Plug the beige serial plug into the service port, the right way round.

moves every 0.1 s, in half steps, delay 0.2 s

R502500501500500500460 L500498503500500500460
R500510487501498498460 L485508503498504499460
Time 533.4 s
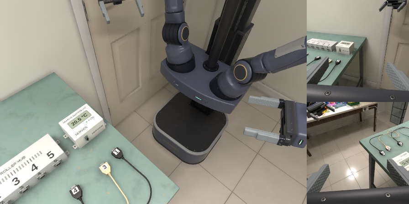C553 R481600412535543417407502462110e522580509 L566612326409520537540512591110e641587378

R498526465504494498460 L462524505495510496460
R496544442507492495460 L438540506494516495460
R496554427508490494460 L421548508494518492460
R497560419508490494472 L414554510492520491460
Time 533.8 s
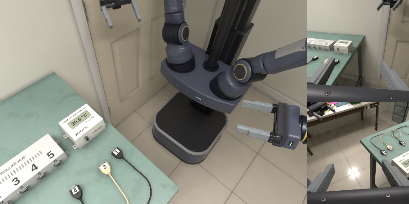C553 R481602409537544418408503461090e520579506 L563615326411522540543513589087e641588375

R496564417508488494500 L413558511489522491473
R495562421508490494500 L416558508489522491500
R497562422508490494500 L416556508491520492500
R497564422507490495500 L417558509492520491500
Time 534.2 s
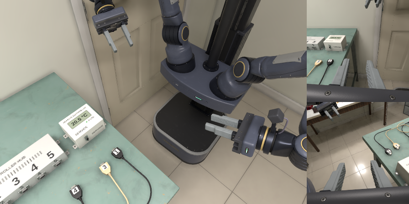C553 R480615392545547424412510454048e509578491 L545626328419529551557515581031e636595362

R496566424507490495500 L417558509492520491500
R496566424507490495500 L417560509491520492500
R496566424508490494500 L417560509491518492500
R496566424508490494500 L418562508491518492500
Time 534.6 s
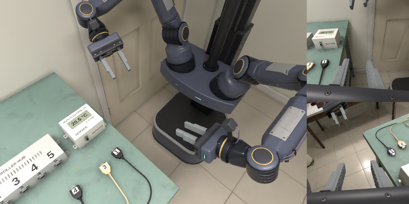C553 R479631373554549432417518447048e498582474 L525640329432538562571515569032e622605349

R496566427507492495500 L421560508491518492500
R496564429505492497500 L424558507491518492500
R497556438505494497500 L432552506494516492500
R498548446505494497500 L442544507495514493500
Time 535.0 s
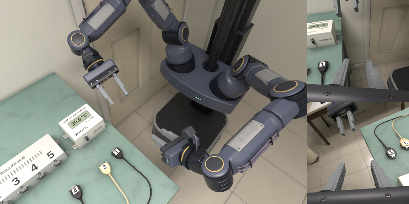C553 R478645357561551439422524443048e489591455 L508653331443546568581515557032e604615341

R499538457503496497500 L454536506495510496500
R499524473501498498500 L471522504496506499500
R500510490 L487510503
R503500500500500500500 L499500502498500499500
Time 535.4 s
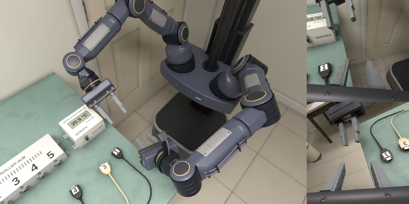C553 R477655346564551443425528440048e484601441 L496662332452551571586514549032e586625340

hold
hold
hold
L503498503
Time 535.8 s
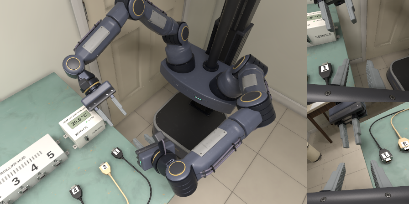C553 R477655345565551443425528440048e483603440 L495663332452552571587513548032e583627341

R500498503 L503496503
R500496503
hold
hold
R500500500 L502498501499500502500
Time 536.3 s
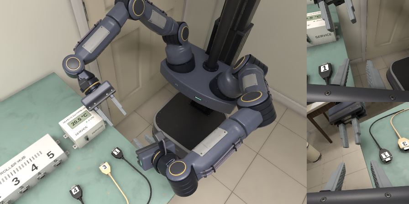C553 R477655345565551443425528440048e483603440 L496663332452551571587513548032e584627341

R496504489501500506500 L503498497492498506500
R492510475500502513500 L505498491484494513500
R486516460501502521500 L504496485478492518500
R482518449500504526500 L505494481474490522500
R477522442500504528500 L505494478470488524500e554472498
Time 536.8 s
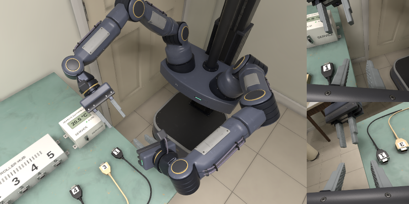C553 R476656343562554443424525441048e484604438 L496663331449553568585520549032e587624341

R477522442500504528500 L505492478470488524500
R476522441500504528500 L504492480470490524500
R476522441500504528500 L504492480471490523500
R479522441500504528500 L507492479470488524500
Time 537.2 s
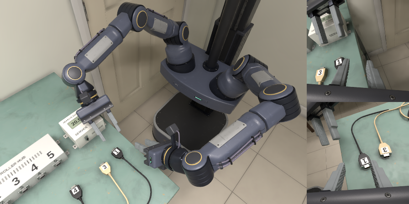C553 R471661331550565442419510442048e486609429 L496662326435555552576543548032e598617341

R483524445500504526500 L507490479470488524500
R494528454499504517500 L507490479471488523500
R502532460498502512500 L504490480470488524500
R507530469 L504490480470488524500
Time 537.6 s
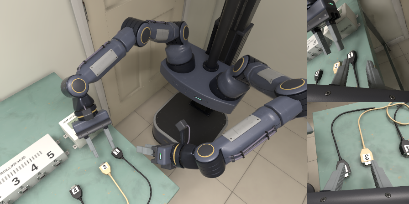C553 R466666319535573442417495444048e490619419 L497660322422552535563565542032e608613342

R509528479 L507488479470490524500
R509522486 L505488481471490523500
R508514491500502500460 L505490481472490521500
R504506495500502500460 L504490485476490519500
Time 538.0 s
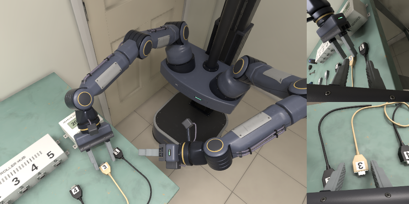C553 R467672311531575441417490445048e491627413 L498658317412543518547583530032e617613342

R502500501500500500460 L506490487480492518500
L505492491483494514500
L502494494487496510500
R502498504498500499466
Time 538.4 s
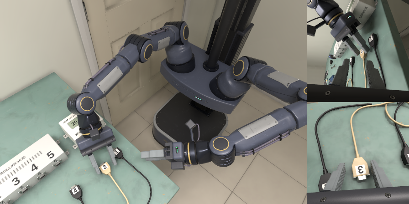C553 R468674310530575441417491445048e492629411 L499657313405532504532593517032e625618340

hold
L500498503
hold
hold
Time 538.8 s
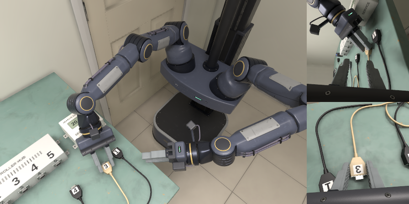C553 R468674310531575441417491445031e491629412 L499656312404528501528595512032e627621339

L500498503499500502500
hold
hold
hold
hold
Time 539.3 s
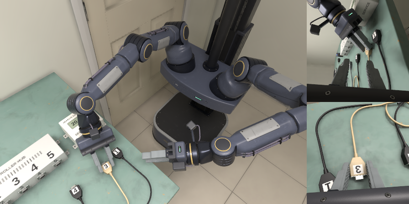C553 R468674310531575441417491445031e491629412 L499656312404528501528595512032e628622339

hold
hold
R501498506
L499498504
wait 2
R506484505504504495500
R511470509507506488500
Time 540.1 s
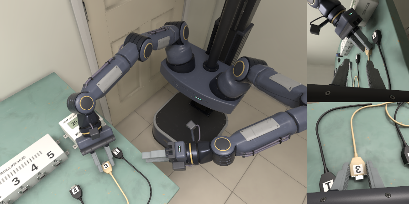C553 R468674310531575441417491445031e491628412 L499656312404528501528595512032e627622339

R518460512510510482500
R521466515512514476500
R526468516513516472500
R526476519514514470500
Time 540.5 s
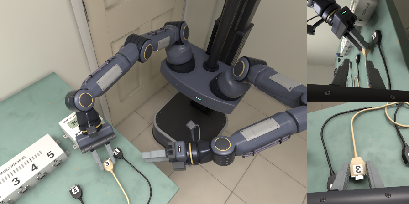C553 R470670311534575443414499449031e492629412 L499656312404528501528595512032e627622339

R526480519514514470500
R526482519514516470500
R526486516514516470500
R527484517515516469500
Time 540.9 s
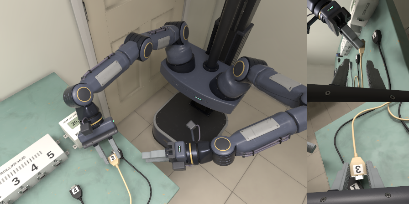C553 R475664314543573446411522460031e491628412 L499656312404528501528595512032e627622339

R526486516514514470500
R526486516514514470500
R524488518514514473500
R523486516514514473500
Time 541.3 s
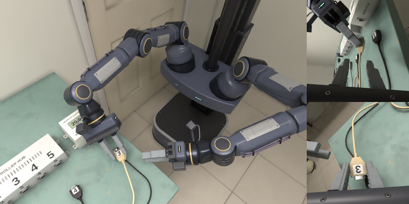C553 R481661316552568448415545473031e491625414 L499656312404528501528595512032e627622339

R523486513513514475500
R518488512511512478500
R514490511507508482500
R511492509506506487500
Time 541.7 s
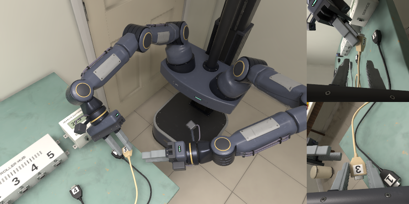C553 R485659319559562449423563487031e491621416 L499656312404528501527595512032e627622339

R506496505504504493500
hold
hold
L487502503499496492500
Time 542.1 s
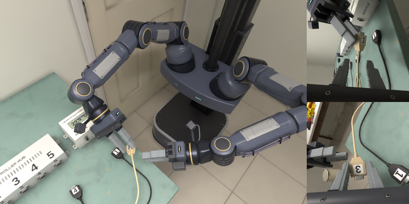C553 R487658320563558449429570494031e490619418 L499656312404528501528595512032e627622339

L475504505496492483500
L462506508494492482500
L461510504494494485500
L463512501498496490500
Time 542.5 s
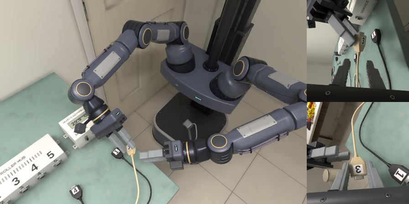C553 R488658320563558448429571494031e490619418 L497657312406533498532594512032e623617341

L473510501
L486506501
hold
hold
